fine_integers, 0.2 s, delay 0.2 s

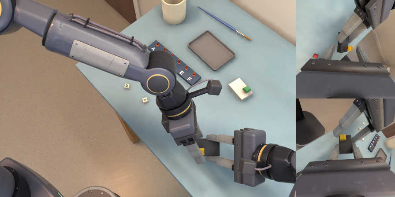R 531 -107 899, -28 74 -61, 58 64 51, 40. L 508 -82 908, 0 -55 -83, -61 -67 44, 68. Camera 343 -195 1573, 21 39 -90, 76 -64 -10
53086,-10661,89924,-6177,-23537,-9728,3980,50816,-8178,90778,24439,-8237,2518,6834

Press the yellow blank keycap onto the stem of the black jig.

53066,-10683,89800,-7697,-22963,-6042,0,50796,-8280,91194,26354,-9707,4150,6834
